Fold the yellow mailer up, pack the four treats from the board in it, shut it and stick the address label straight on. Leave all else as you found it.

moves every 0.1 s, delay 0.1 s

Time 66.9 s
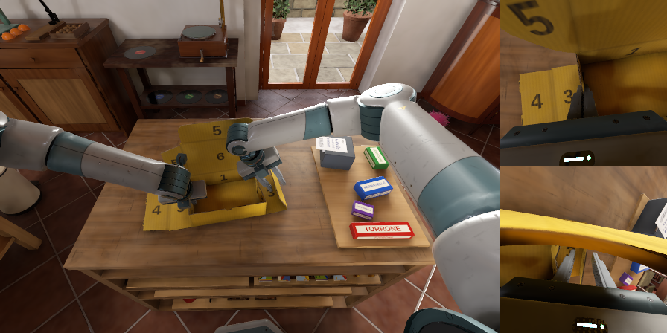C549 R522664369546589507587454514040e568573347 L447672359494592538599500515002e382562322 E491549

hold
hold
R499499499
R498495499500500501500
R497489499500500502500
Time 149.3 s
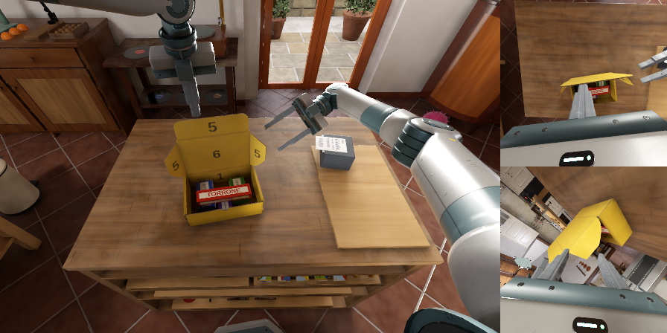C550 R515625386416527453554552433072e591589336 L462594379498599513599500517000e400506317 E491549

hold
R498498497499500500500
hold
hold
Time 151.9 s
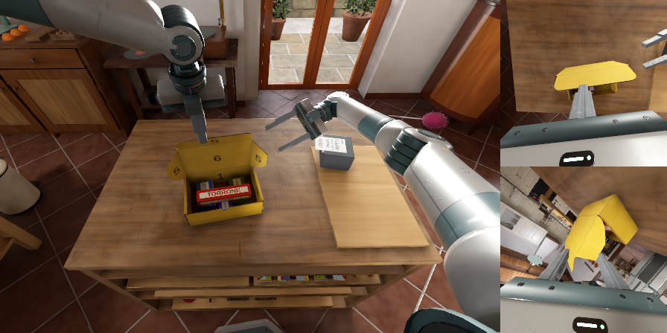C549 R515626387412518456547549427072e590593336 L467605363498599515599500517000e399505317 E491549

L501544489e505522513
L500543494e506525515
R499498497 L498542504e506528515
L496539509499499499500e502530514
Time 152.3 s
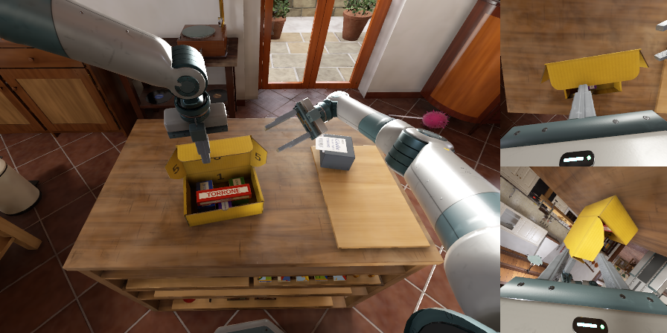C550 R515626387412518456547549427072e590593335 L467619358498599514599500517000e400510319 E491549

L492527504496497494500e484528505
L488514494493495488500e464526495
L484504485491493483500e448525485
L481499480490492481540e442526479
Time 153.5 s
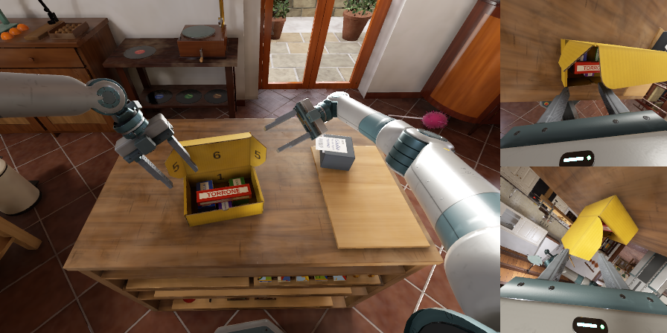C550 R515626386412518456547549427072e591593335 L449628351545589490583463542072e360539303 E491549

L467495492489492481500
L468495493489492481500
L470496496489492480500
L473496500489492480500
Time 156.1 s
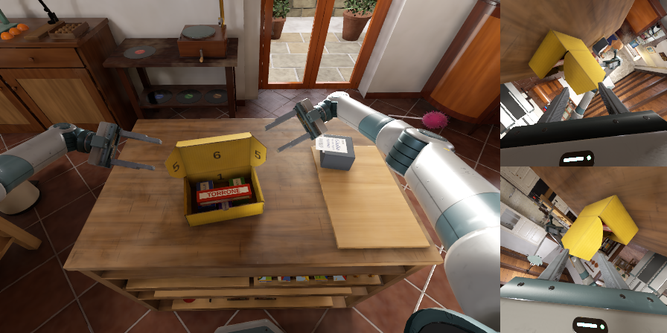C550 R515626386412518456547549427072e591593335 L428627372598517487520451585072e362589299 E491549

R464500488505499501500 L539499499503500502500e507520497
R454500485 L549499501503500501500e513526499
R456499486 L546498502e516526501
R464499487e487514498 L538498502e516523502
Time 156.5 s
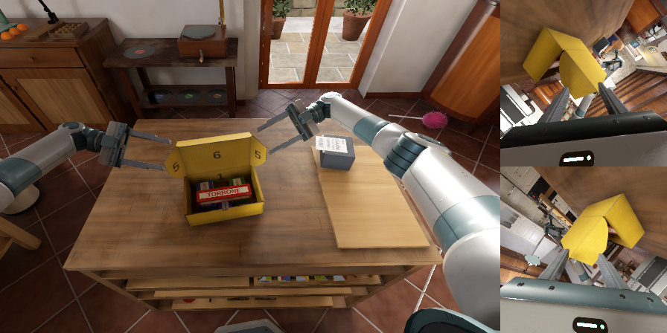C550 R507626384412519456547552429072e590596334 L437627372597519487521449584072e363594297 E491549

R473499488e490514497 L530499500501499500500e512517501
R483500488502501501500 L522499496503499500500
R491500486505501501500 L515500491505499501500
R497502482511500502500 L509501485511500502500
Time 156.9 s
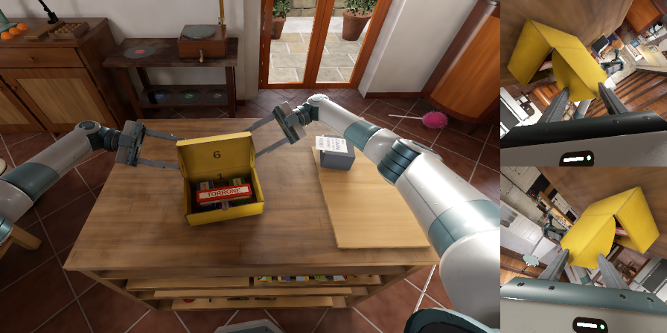C550 R496627381413519455548553430072e588600332 L448627372597519488520448583072e366600297 E491549

R501503479517500504500 L507503480517500503500
R503505477521500505500 L506505478521500504500
R505507477522500505500 L505507477522500504500
R505509477522500505500 L505509478523500504500
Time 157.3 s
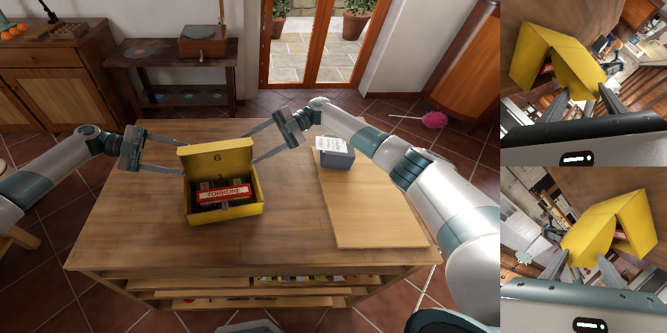C550 R496628375412524459546565439072e596603328 L450628367597524492522436574072e361601291 E491549

R505511478523500505500 L505511478523500504500
R504512478523500505500 L505513479523500505500
R504514480523500505500e522509480 L505514480523500505500
R504515481523499505500 L505515481523500504500
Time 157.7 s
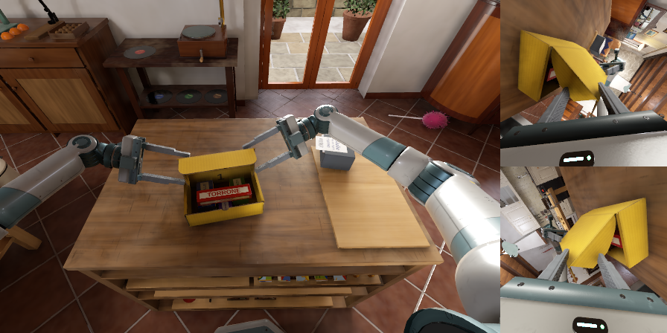C549 R497632368411530467542580458072e605606320 L451632360595530499525420555072e356604282 E491549

R504516482523499505500 L504515482523500504500
R504517483523500505500 L504517483523501504500e493508477
R503517485521500505500 L503517485522501504500
R502512489515500504500 L503512489516500503500
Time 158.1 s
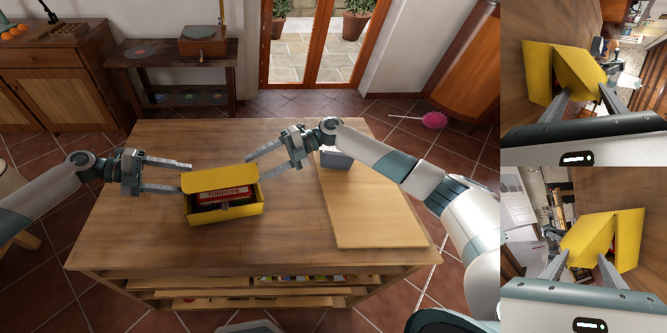C549 R498637363409533475539590481072e612609313 L452637355594533507529410532072e352606273 E491549

hold
R500502497 L501501497503500501500
hold
hold
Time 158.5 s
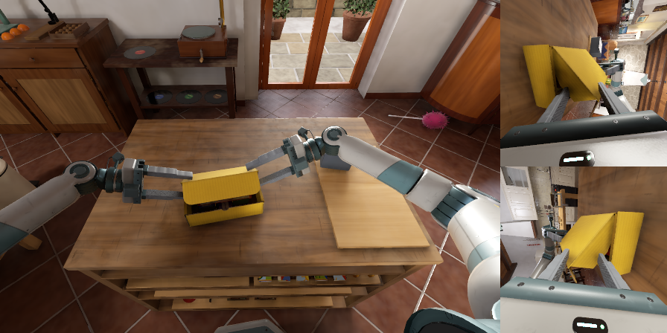C549 R499640361408534479536593493072e615612309 L453640352593534512531407519072e351608269 E491549

hold
R509498499 L500501501503500503500
R518496499 L499502502507501507500
R530494500501500500500 L498502503509501510500
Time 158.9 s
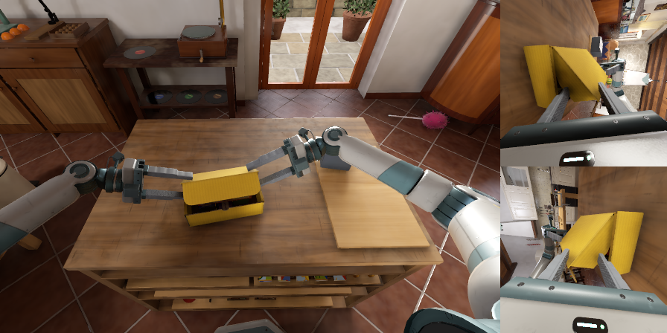C549 R500640360408534479536593493072e615612308 L453641352593536512533407518072e351607269 E491549

R535492498501501500460 L498502503509501512500
R530487487502507500460 L498501502505501514500
R521482473504514499460e547481463 L497498500501501517500
R511478463505520499469e554474455 L496496498498500520500
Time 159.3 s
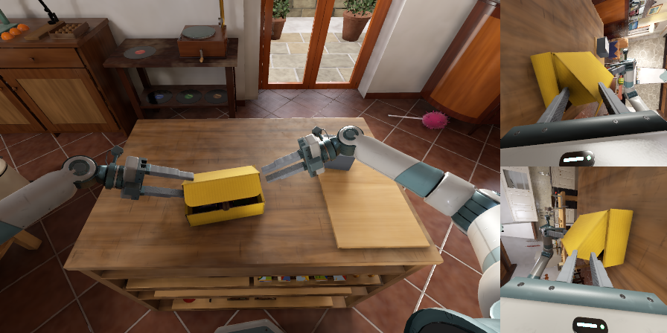C549 R509638358408534484536593493018e622609303 L452641354587547515546412509072e349604270 E491549

R504476458506522500500e550469457 L495495497497500521500
R492480462505520500500 L495495498497500520500
R480484469504517501500 L495496499497500518500
R470488477503513501500e504484507 L495497499497500516500
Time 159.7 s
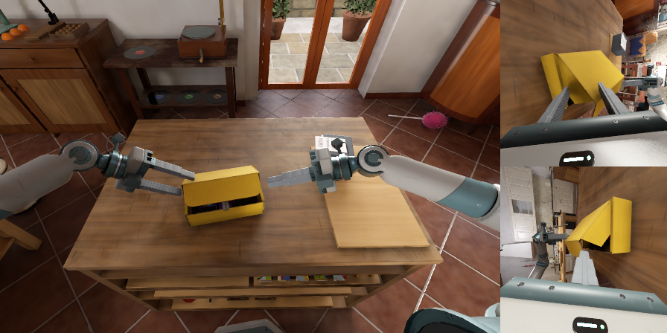C549 R509631347407537508536593490000e638599290 L450640354574566513565424511072e347594277 E491549

R465491483503510501500e493497514 L496497499497500514500
R464494487502507501500e484516512 L497497499497500513500
R463496488502506501500e476538504 L497496498498500512500
R458498489502507501500e462563495 L498497498498500509500
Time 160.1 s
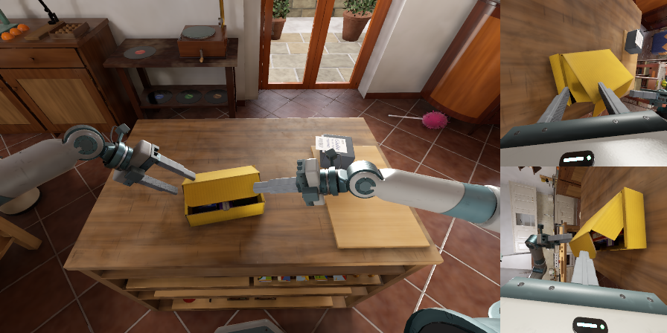C549 R499629341409536519534593489000e638597292 L449639353563577511576436514072e348588283 E491549

R449499489503509500500e446580491
R441499489503512500500e430589488
R437498489503514500500
R446504494502512500500e423573481
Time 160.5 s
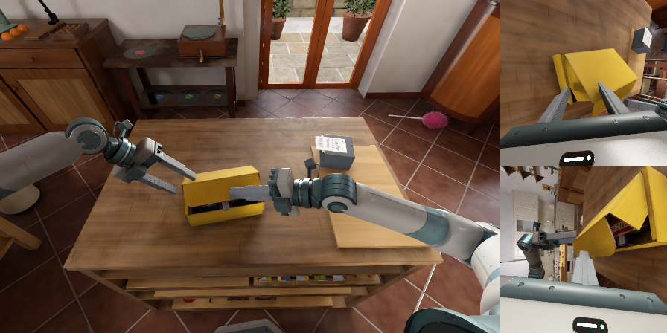C549 R481629337411535528533594488000e622620290 L448639353558581510580441515072e349586286 E491549

R465517501502508500500 L500500498
R484526508 L501502496
R495529510 L502505495
R498526511 L503507493
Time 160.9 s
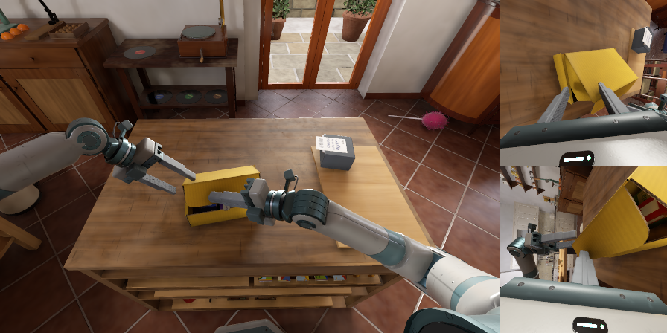C549 R470635339414534537532594487000e604639285 L449639353558581510579441515072e350586286 E491549

R498523511 L503510492
R499520510500501500500 L502511491
R500518507 L502512491
R500515504 L502512491
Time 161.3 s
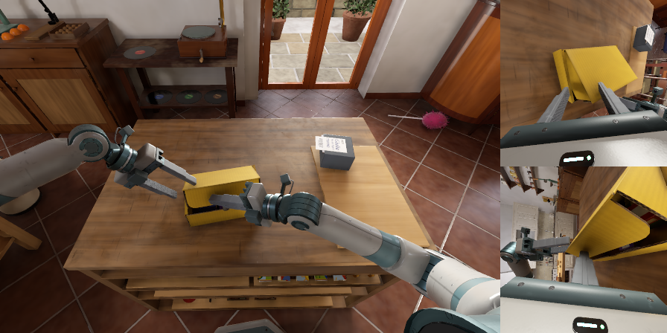C549 R469642342413534537532594487000e603640284 L449642351558581510579441515072e349588285 E491549

R500514503 L502512492
R500512501 L502512493
R501511500 L502513493
R501509497 L502514493
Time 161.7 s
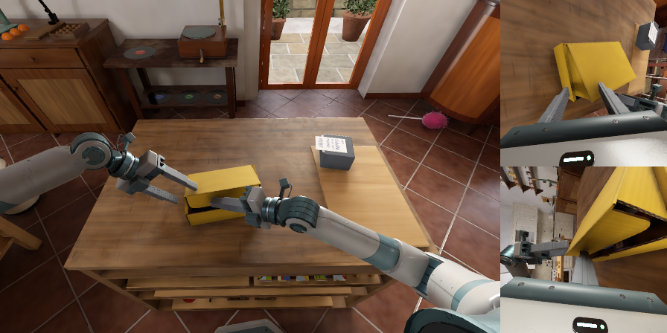C549 R469647342414534537532594487000e603641283 L449646349558581510579441515072e349589283 E491549

R502506495 L502513493
R504501490 L502512494
R508495482 L501511495
R521491482500503500522 L501512496e501502500
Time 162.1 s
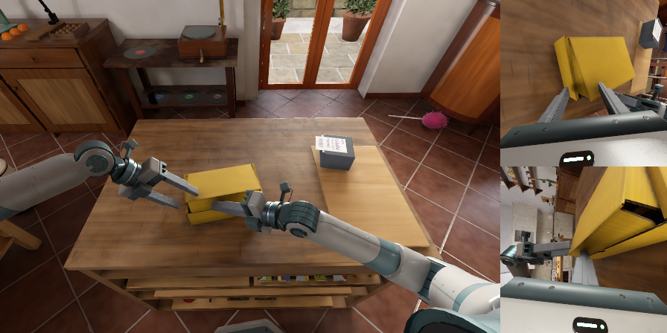C549 R469649341414534537532594487000e603641280 L450650347558581510579441515072e349591282 E491549

R540490491501509501500 L501514496
R557489503501514502500e534494455 L501516496
R566490510501518502500e535492449 L501517496
R569490513502519502500e533491447 L501516497
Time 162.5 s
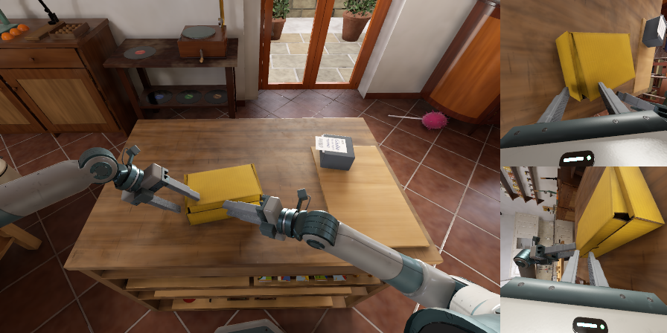C549 R483646338418533546529594484022e610641270 L450655346558581510579441515072e349593281 E491549

R570490513502519502500 L501515498
R570491515502519502500 L501513498
R569492518502520502500 L501511499
R566493525501521502500 L498498499
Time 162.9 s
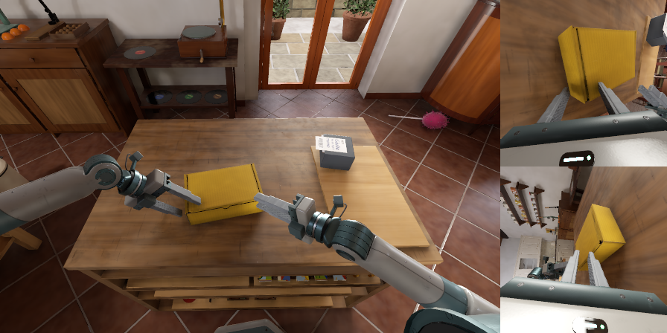C549 R505643342428531562524595480022e620637252 L450660346558581510579441515072e350595280 E491549

R561495532501523501500e492508463 L495478499
R557497541501524500500e479517474 L490464502500500504461
R552499547501525500500e468524484 L486462508499500509500
R550500551501526500500e461528493 L483468513497500515500
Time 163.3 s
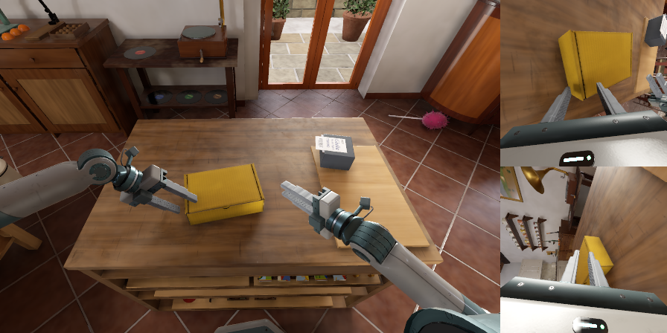C549 R525642352445530578517596476022e621638240 L448654346557582510581443515049e348593281 E491549

R549501553500526500500e456530502 L481475519496500519500
R549501554500526500500 L480479522495500521500
R549501554500525500500 L479481522495500522500
R548500554500525500500 L478481522495500523500
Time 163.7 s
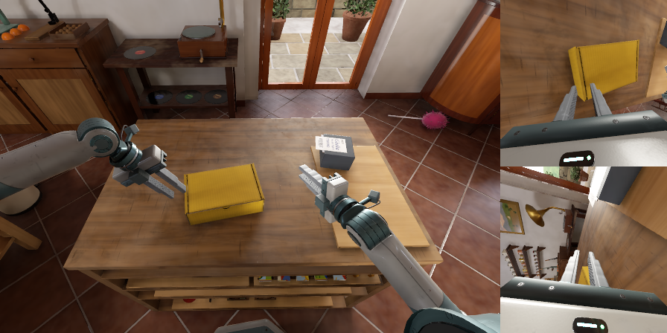C549 R542642369469529590510596472022e609646239 L442646352539592507591461516033e351584290 E491549

R547501553500525500500e447524528 L478481522496500523500
R541506551501525500500e439524528 L478482523496500523500
R531515546503525501500e425524522 L478482523496500523500
R518519535504521500500e427521515 L482484519496500519500
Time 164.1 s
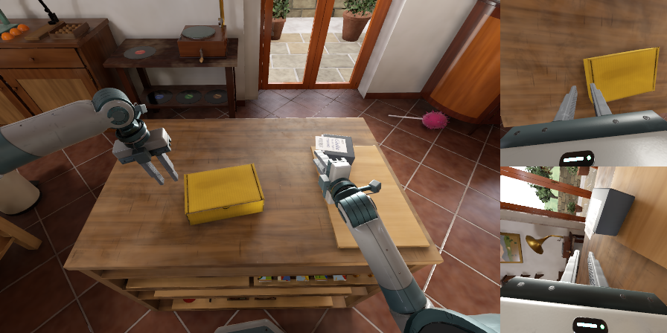C549 R557643386495529596502596471022e593654247 L435640360514599502597486517033e359576302 E491549

R508514520e447513508 L488489511498500512500
Re472506505 L494494504499500506500
hold
R499499500500501500500
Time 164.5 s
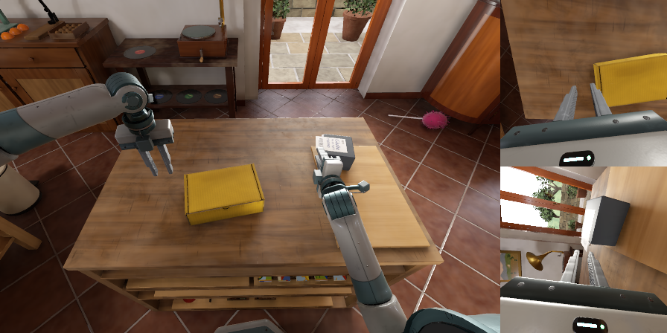C549 R561648393509526596499597474022e576659250 L431637364500600500598500518033e366571309 E491549

R499500500
hold
R500501501
R501506511504500501500
